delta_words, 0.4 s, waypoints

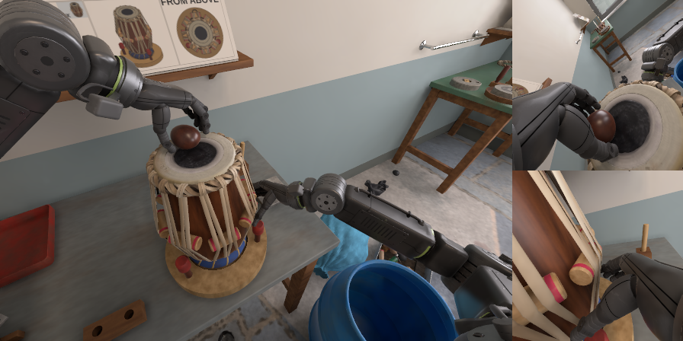R -21 440 338, -76 57 -31, -37 0 93, 81, tips 13 -10 103, 18 90 104, 3 90 105, -10 90 102, -24 88 86. L -120 218 321, 9 99 9, -71 13 -69, 56, tips 13 -5 104, 17 -73 105, 3 -74 105, -10 -73 102, -23 -76 92. Base. Head -14 43. Camera 1288, 0 68 73, 100 0 0

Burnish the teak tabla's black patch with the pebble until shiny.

R left 1 tipaway 0t500501501i500499500m500499500l501499500 L left 2 up 4 away 1 tipaway 1 close 1t500500500i500500500m500500500r500500500l500500500 B500500500 E496496
